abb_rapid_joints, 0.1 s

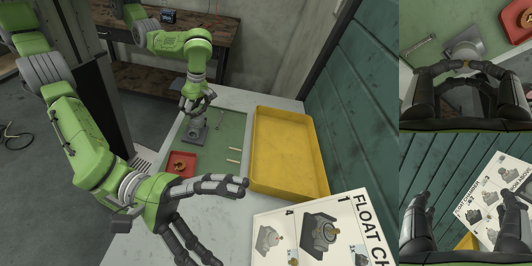R joints 25 -33 93 25 122 -31 38, 671 -357 292, 99 -1 11, 9 -59 -80, 126, tips 18 -74 147, 18 74 147, -18 74 147, -18 -74 147. L joints -24 -30 87 50 128 137 -138, 427 41 118, 0 0 -100, -35 -94 0, 7, tips 18 12 131, 18 -11 132, -18 -6 130, -18 6 130. Torso joints 733. Base. Camera 657 -460 591, -26 64 -72, 90 43 7
T_ROB_R: MoveAbsJ [24.9,-32.6,92.8,25.3,121.9,-31.0,38.1], vmax, fine, tool0;
T_ROB_R: g_MoveTo 126.1;
T_ROB_R: Set_thumb [18.4,-74.0,146.6];
T_ROB_R: Set_index [18.4,73.9,146.6];
T_ROB_R: Set_middle [-18.4,73.9,146.6];
T_ROB_R: Set_ring [-18.4,-73.8,146.7];
T_ROB_L: MoveAbsJ [-24.2,-30.0,87.0,50.4,128.3,137.1,-137.9], vmax, fine, tool0;
T_ROB_L: g_MoveTo 7.1;
T_ROB_L: Set_thumb [18.0,11.7,131.4];
T_ROB_L: Set_index [18.4,-11.3,131.6];
T_ROB_L: Set_middle [-18.4,-6.1,129.8];
T_ROB_L: Set_ring [-18.4,6.3,130.0];
Set_torso [733.2];
Set_base [0.0,0.0,0.0];

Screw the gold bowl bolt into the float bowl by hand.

T_ROB_R: MoveAbsJ [24.9,-32.3,91.9,25.6,122.5,-31.2,37.5], vmax, fine, tool0;
T_ROB_R: Set_thumb [18.4,-73.8,146.7];
T_ROB_R: Set_index [18.4,73.6,146.7];
T_ROB_R: Set_middle [-18.4,73.6,146.7];
T_ROB_R: Set_ring [-18.4,-73.6,146.7];
T_ROB_L: MoveAbsJ [-23.1,-29.8,87.4,48.9,129.3,135.7,-166.1], vmax, fine, tool0;
T_ROB_L: g_MoveTo 0.0;
T_ROB_L: Set_thumb [18.1,7.8,128.9];
T_ROB_L: Set_index [18.4,-4.4,128.0];
T_ROB_L: Set_middle [-18.4,-2.8,128.2];
T_ROB_L: Set_ring [-18.4,3.0,128.3];
Set_torso [736.9];
Set_base [-0.2,0.1,0.0];
